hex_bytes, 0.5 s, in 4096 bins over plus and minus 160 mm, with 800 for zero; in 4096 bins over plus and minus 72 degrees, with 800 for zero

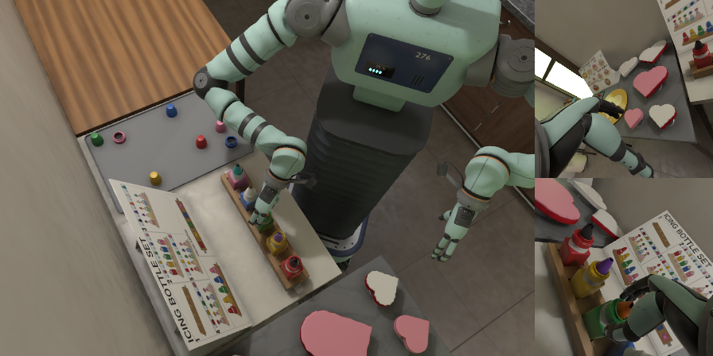R 60 1029 394, -1 100 0, -59 -1 -81, 45, tips 13 10 104, 17 68 105, 3 68 105. L 459 892 298, 0 100 0, 31 0 95, 81, tips 13 10 103, 18 -89 104, 3 -90 105. Base. Camera 1137, 6 90 44, 100 -7 0

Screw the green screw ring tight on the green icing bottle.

7FE7E280980480D1D37028008008008008008008008008008018037FF800800800000800800800800800800800800800800800800
